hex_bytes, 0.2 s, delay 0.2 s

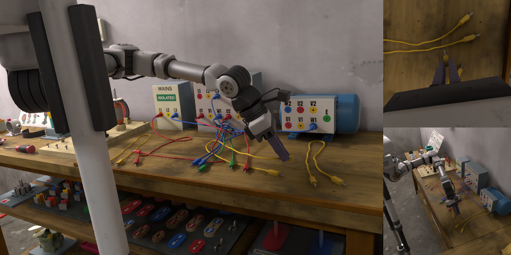R 201 299 749, 49 87 -12, -24 0 -97, 10. Base. Camera 343, -3 26 96, 99 11 0

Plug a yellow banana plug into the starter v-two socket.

81A8067E481B7FE7CAFFF800800800
